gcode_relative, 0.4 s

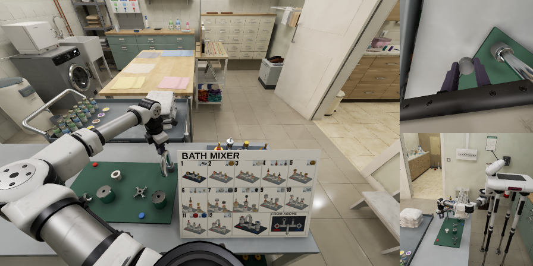R 733 178 933, 0 -1 -100, -75 -66 1, 29. Base. Camera 254 0 1461, 75 0 -66, 0 -100 0

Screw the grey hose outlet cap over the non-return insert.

G91 G1 X43.7 Y-84.9 Z18.1 A0.0 B0.1 C35.0 S20.8
